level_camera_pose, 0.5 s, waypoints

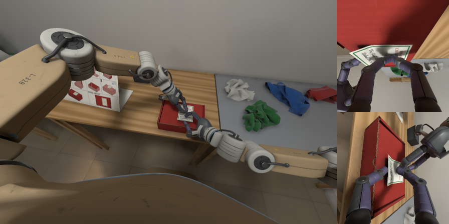R 87 465 281, -44 51 74, 11 -78 61, 18, tips 0 -19 147, 0 15 146. L 93 480 354, 57 81 -10, 17 0 99, 0, tips 0 2 144, 0 -8 145. Base. Head 10 55. Camera 1372, 0 82 57, 100 0 0
R522616320456551574511422561018t500500500i500500500 L523620339557581490517500599000t500500500i500500500 B500500500 E500500

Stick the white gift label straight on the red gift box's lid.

R522614315445551566502422563015t500503499i500501500 L523623339556582491516500599000t500488494i500525488
